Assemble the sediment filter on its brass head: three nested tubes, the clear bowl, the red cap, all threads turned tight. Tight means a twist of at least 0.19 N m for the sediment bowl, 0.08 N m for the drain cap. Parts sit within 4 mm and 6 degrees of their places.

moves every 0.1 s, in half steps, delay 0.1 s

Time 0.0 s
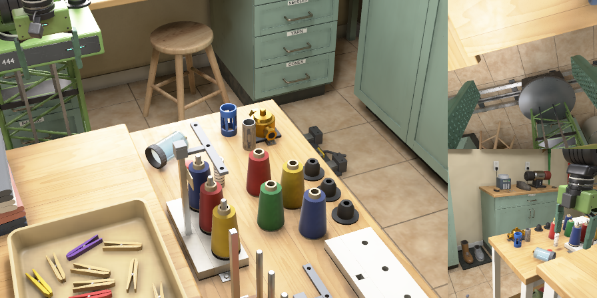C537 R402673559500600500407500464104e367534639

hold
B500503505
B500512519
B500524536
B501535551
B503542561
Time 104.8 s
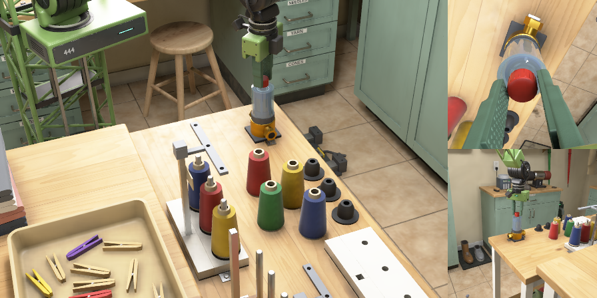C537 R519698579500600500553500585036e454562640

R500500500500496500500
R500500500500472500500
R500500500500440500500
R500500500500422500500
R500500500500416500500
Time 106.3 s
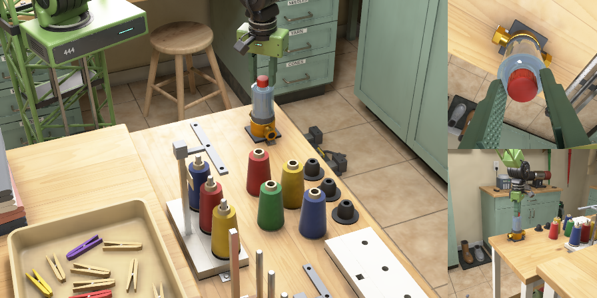C537 R519698579500600500404500527037e454562641

R500500500501418502500
R500500500501418502500
R500500500500418500500
R500500500500418500500
R500500500500418500500
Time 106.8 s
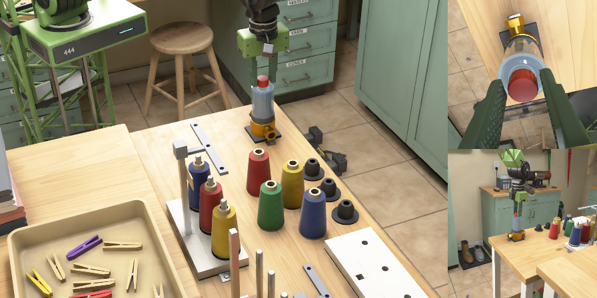C537 R519698579500600500412500452037e454562641

R500500500500416500500
R498500501500416500500
R500500500500418500500
R500500500500418500500
R500500500501418502500
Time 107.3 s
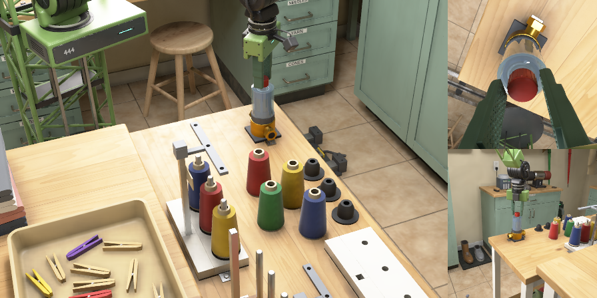C537 R519699579500600500464500407037e454562641

R500500500501426502500
R502502499500438500500
R500500500500458500500
R500500500500482500500
R500500500
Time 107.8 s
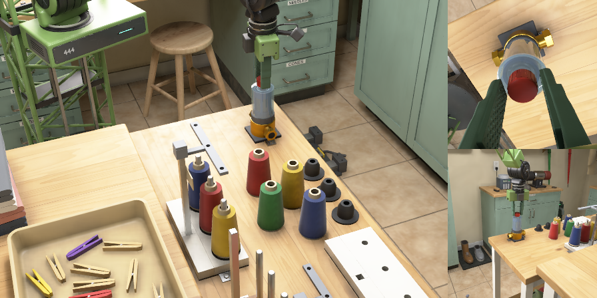C537 R519699579499600500526500403037e454562641

R500498500500500500463
R500500500
hold
hold
hold
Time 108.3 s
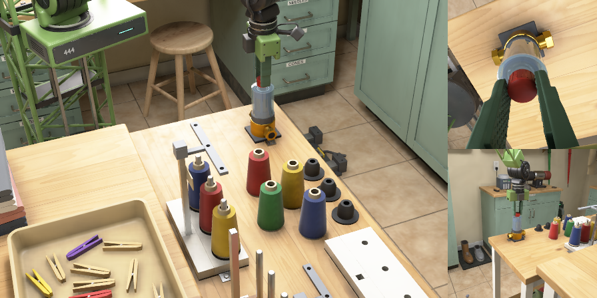C537 R519698579499600500526500404027e454562641

R500500500500522500500
R500500500500554500500
R500500500500574500500
R500500500500580500500
R500500500500582500500
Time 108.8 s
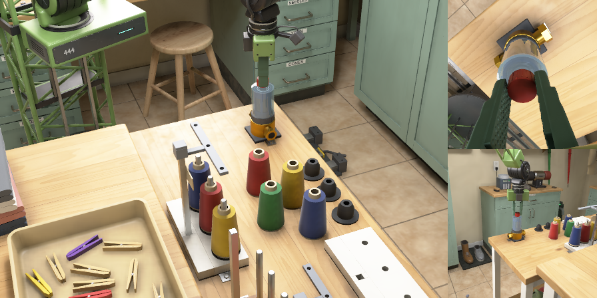C537 R519699579499600500485500401027e454562641

R500500500500582500500
R500500500500582500500
R500500500500582500500
R500500500500580500500
R500500500500580500500
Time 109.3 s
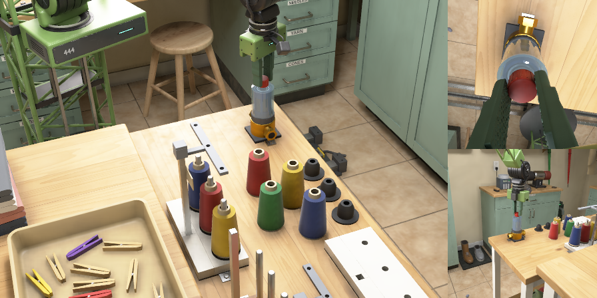C537 R519699579499600500425500433027e454563640

R500500500498582501500
R500500500498582501500
R500500500500580500500
R500500500500580500500
R500500500500582500500
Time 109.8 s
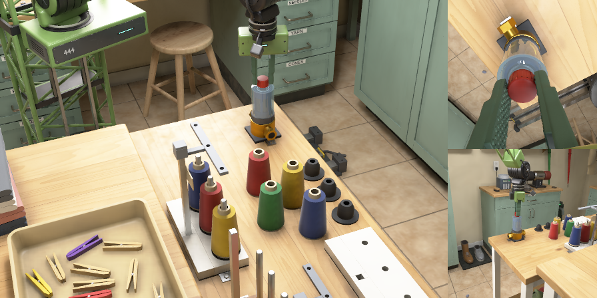C537 R519699579500600500400500503027e454562640

R500500500500582500500
R500500500500580500500
R500500500500580500500
R500500500500582500500
R500500500500582500500
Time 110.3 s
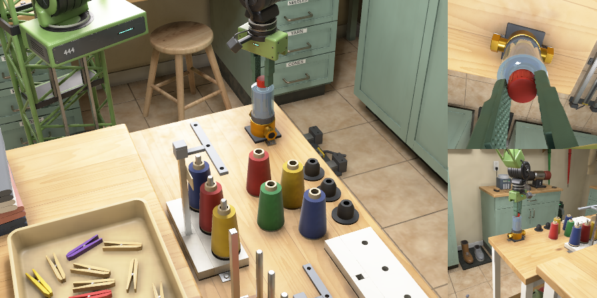C537 R519699579500600500430500571027e454562640

R500500500500580500500
R500500500498580501500
R500500500498578501500
R500500500500572500500
R500500500500564500500
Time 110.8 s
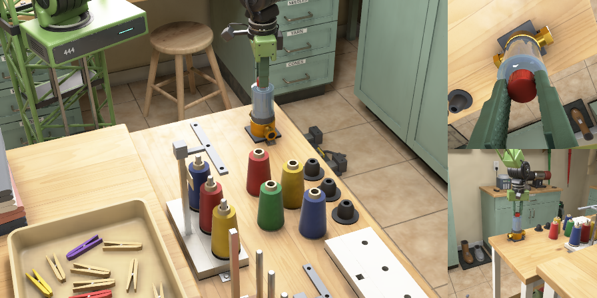C537 R519699579500600500504500600027e454562640

R502500499500560500500
R502500499500554500500
R500500500500546500500
R498500501500530500500
R498500501500514500500
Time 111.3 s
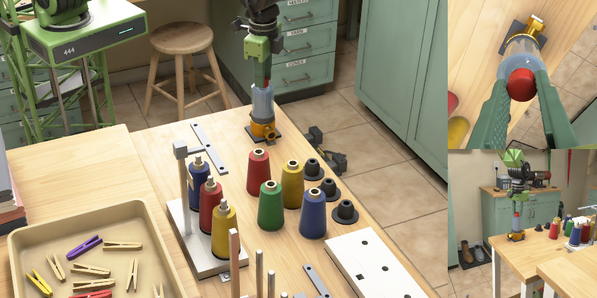C537 R519699579500600500547500588027e454563640

R500500500
hold
R500500500500500500514
hold
hold
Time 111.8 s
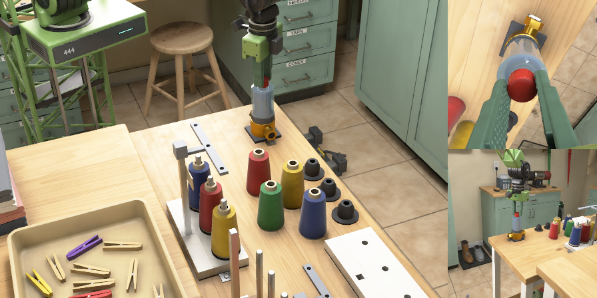C537 R519699579500600500552500585037e454562640

hold
R500500500500500500540
R500480500500500500540
R500450500500500500540
R498418501500500500540
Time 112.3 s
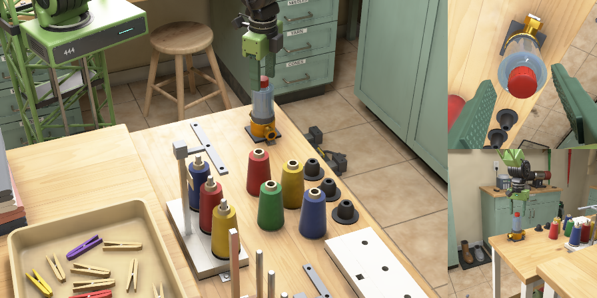C537 R519696579500600500552500585068e453562641

R500400500500500500529
R500402500
R500420500
R500450500
R500478500
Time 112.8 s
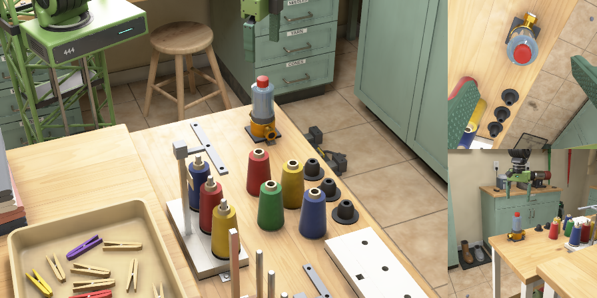C537 R519672579500600500552500585104e445553648

hold
hold
hold
hold
hold
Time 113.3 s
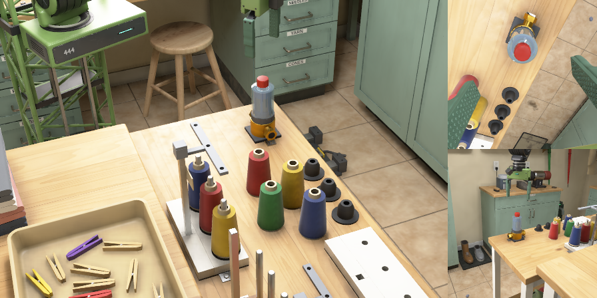C537 R519671579500600500552500585104e445552649

hold
hold
hold
hold
hold
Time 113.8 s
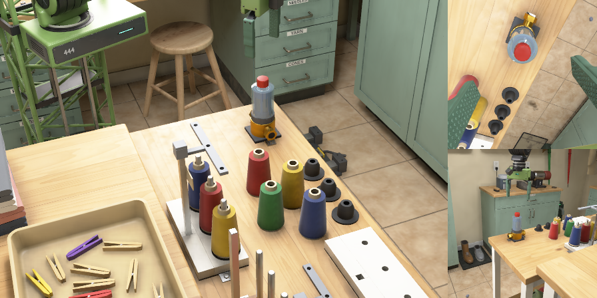C537 R519671579500600500552500585104e445552649

done
